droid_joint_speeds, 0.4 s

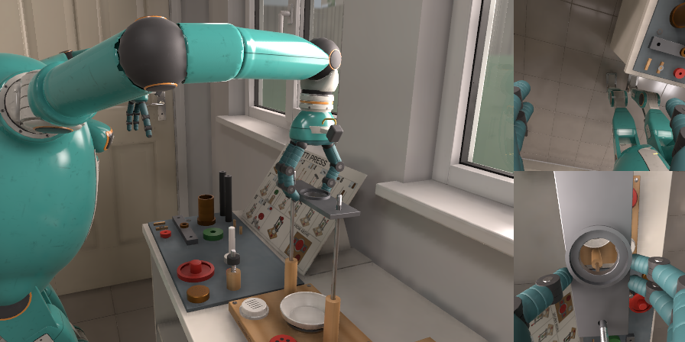R joints 90 101 -80 89 -75 91 19, 401 -533 282, -6 -1 -100, -98 20 6, 51, tips 0 -34 145, 12 34 146, -12 34 146. L joints 85 80 -56 126 -76 95 -22, 358 234 288, 0 0 -100, 0 -100 0, 126, tips 0 75 145, 12 -74 147, -12 -74 147. Torso joints 475. Base. Camera -101 -1084 521, 55 79 -27, 82 -57 1

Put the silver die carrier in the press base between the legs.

[-0.27, -0.04, -0.09, 0.08, -0.03, -0.40, 0.02, 0.71, 0.000, 0.000, 0.000, 0.000, 0.000, 0.000, 0.000, 0.000, 0.000, 0.00, 0.00, 0.00, 0.00, 0.00, 0.00, 0.00, 0.00, 0.000, 0.000, 0.000, 0.000, 0.000, 0.000, 0.000, 0.000, 0.000, 0.000, 0.000, 0.000, 0.000]
